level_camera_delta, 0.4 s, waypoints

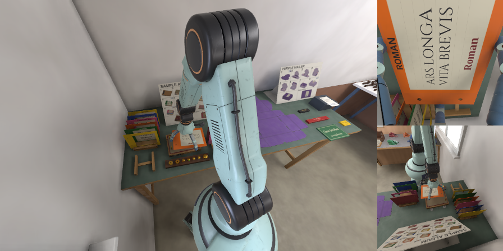R -15 625 430, -1 100 -2, -37 -2 -93, 142, tips 0 -89 143, 79 45 142, -76 44 143. Base. Head -43 50. Camera 731, 0 76 65, 100 0 0

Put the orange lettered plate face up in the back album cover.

R503540534501487500500t500502500i497497502m501500501 B500500500 E501500
